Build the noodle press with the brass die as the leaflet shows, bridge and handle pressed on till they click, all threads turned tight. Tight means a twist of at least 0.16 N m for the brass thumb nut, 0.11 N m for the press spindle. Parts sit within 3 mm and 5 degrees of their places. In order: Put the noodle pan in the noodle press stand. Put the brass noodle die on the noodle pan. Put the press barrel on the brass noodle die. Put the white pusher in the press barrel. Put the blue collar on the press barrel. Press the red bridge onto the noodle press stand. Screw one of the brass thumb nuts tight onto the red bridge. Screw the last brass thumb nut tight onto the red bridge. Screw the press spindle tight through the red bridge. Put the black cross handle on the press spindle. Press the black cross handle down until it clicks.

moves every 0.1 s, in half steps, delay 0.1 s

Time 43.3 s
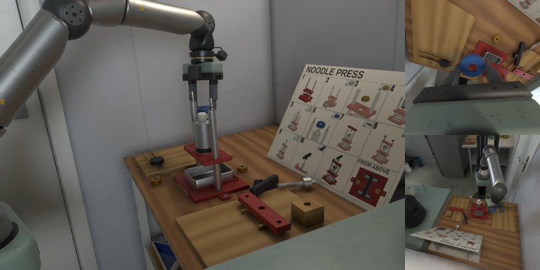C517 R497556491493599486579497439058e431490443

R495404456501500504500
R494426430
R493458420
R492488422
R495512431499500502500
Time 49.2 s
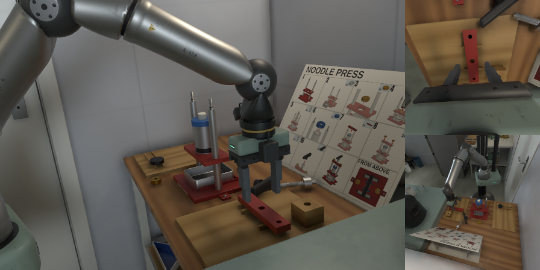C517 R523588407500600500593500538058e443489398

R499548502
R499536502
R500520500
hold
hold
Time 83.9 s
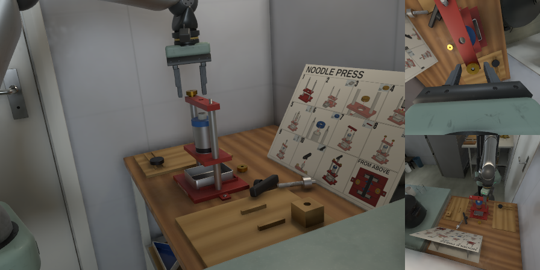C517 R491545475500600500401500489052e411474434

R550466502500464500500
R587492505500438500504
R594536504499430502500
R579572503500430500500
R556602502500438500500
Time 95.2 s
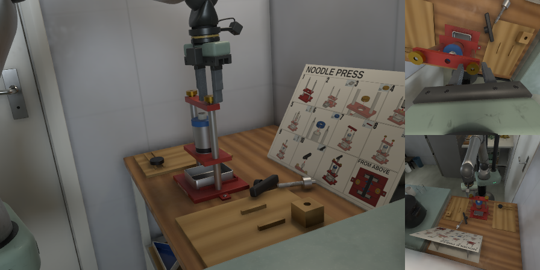C517 R502545446500600500570501429042e419472414

R500500500500392500500
R500500500501394498500
R501500498501394498500
R500500500500392500500
R500502500500392500500
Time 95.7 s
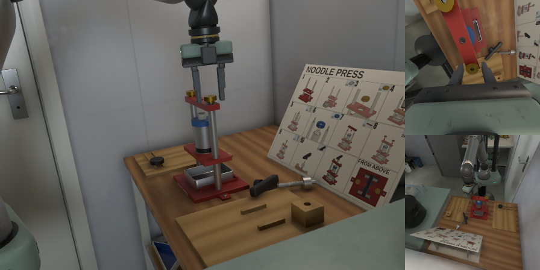C517 R502544446500600500597500524042e420473410

R500500500500396500500
R500500500500408500500
R500500500500424500460
R500500500500456500460
R500500500500486500460
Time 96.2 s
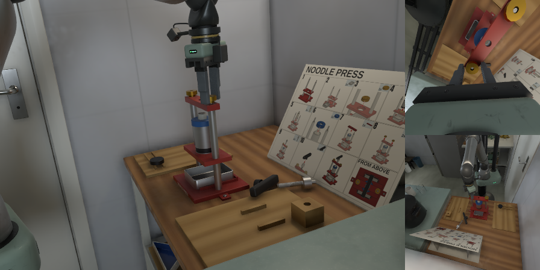C517 R502544446500600500546501589028e422473407

hold
hold
hold
R499502502500534500500
R499502502500568500500
R499502502500588500500
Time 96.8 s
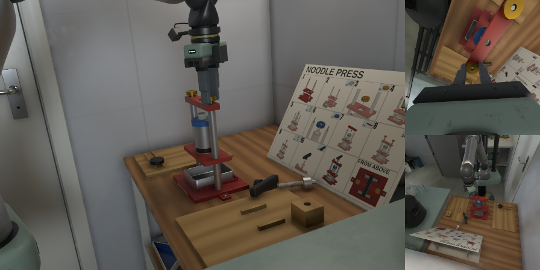C517 R502544446500600500560500580028e422473407

R499502502500600500500
R501502503500606500500
R501502503500606500500
R501502503500608500500
R501502503500608500500
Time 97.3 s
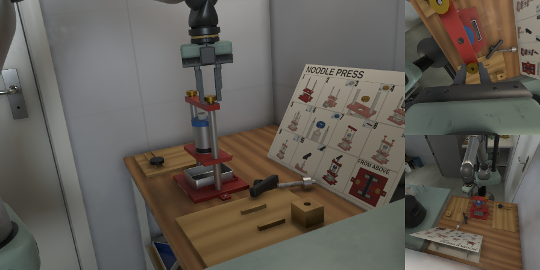C517 R502545446500600500600500496028e420473411

R501502503500606500500e497500508
R501502503500606500500
R502502501500608500500
R502502501500608500500
R502502501500608500500
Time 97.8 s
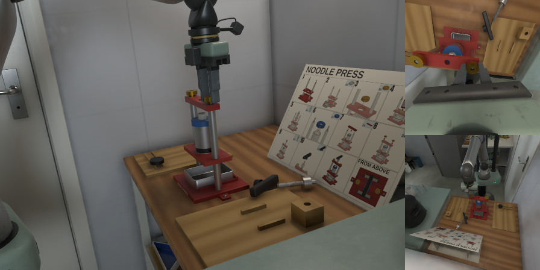C517 R502545446500600500548500412028e419472414

R502502501500608500500
R502502501500608500500
R502502501500606500500
R502502501499606502500
R502502501499608502500
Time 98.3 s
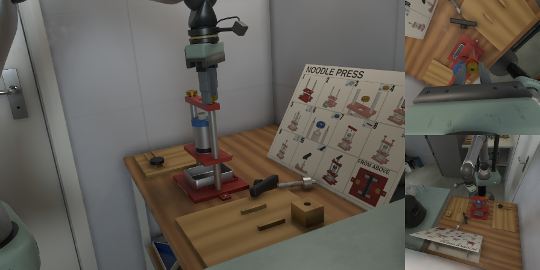C517 R502545446500600500449500414028e417472418

R502502501500608500500
R502502501500608500500
R502502501500608500500
R502502501500604500500
R502502501499592502500
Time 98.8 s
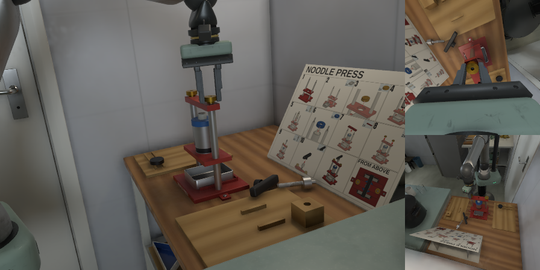C517 R502545446500600500400500500028e416472422

R502502501499576502514
R500502500500544500500
R500502500500514500500
R501500498500502500500
R500500500500494500500
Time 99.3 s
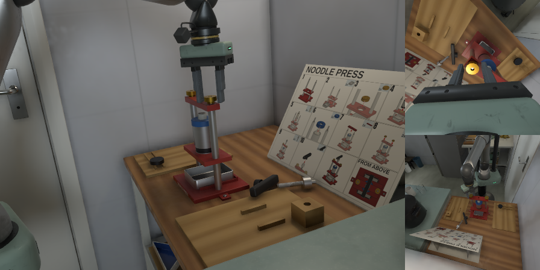C517 R502545446500600500410500544042e415473425

R500500500500468500500
R500500500500438500500
R501500498500414500500
R500498500500398500500
R500498500500394500500
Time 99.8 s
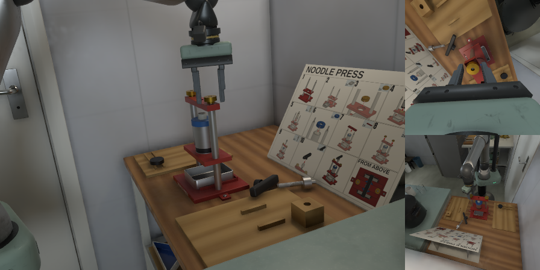C517 R502545446500600500400500493042e416473423

R500500500500394500500
R500500500500392500500
R500500500500392500500
R500500500502394501500
R500500500500394500500e508500477
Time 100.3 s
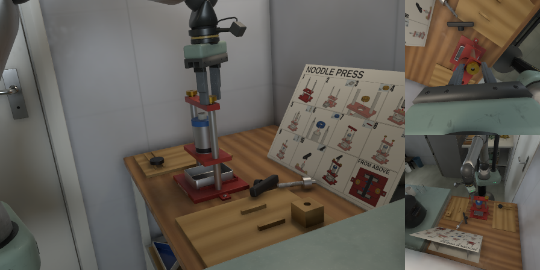C517 R502545446500600500455500411042e417472419

R500500500500392500500
R500500500500392500500
R500502500500394500500
R500502500500394500500
R500500500500392500500
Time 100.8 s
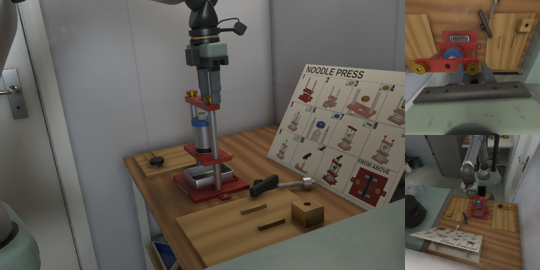C517 R502545446500600500554500416042e419472414

R500500500500392500500
R500500500500394500500
R500500500500394500500
R500500500500394500500
R500500500500394500500
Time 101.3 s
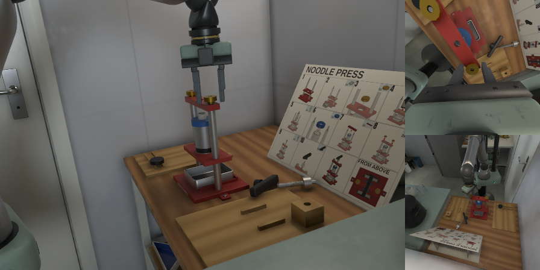C517 R502545446500600500600500503042e420473411

R500500500502392501500
R500500500502394501500
R500500500501406498500
R500500500501426498460
R500500500500458500460
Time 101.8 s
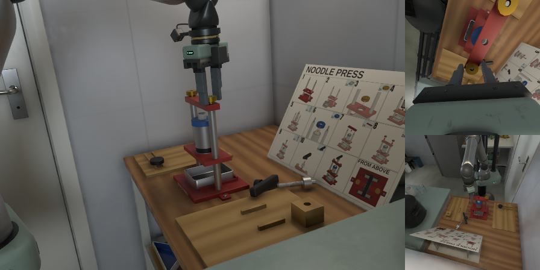C517 R502545446500600500555500584042e422473407

R500500500500486500460
R502500501500498500490
R500500500500500500490
R502500501500500500490
hold
hold
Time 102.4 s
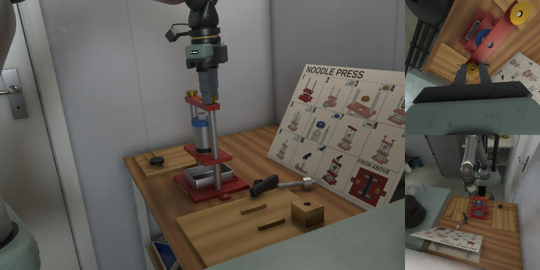C517 R502545446500600500544500590028e422473406

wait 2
R502500501500534500500
R502500501500568500500
R502500501500588500500
R502500501500602500500
R502500501500608500500
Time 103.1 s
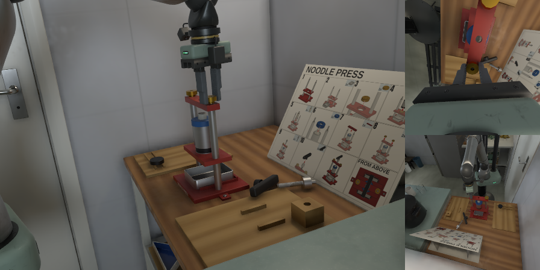C517 R502545446500600500583500556028e421473408

R502500501500610500500
R502500501500610500500
R502500501499608502500
R502500501499608502500
R502500501500610500500
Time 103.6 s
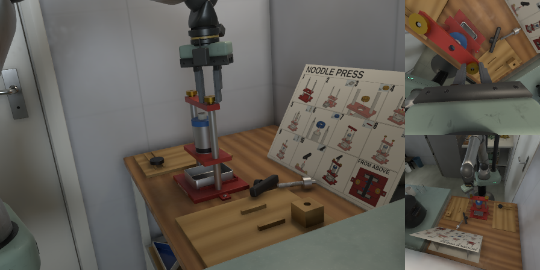C517 R502545446500600500590500457028e419472412

R502500501500610500500
R502500501500608500500
R502500501500608500500
R502500501500610500500e497500508
R502500501500610500500
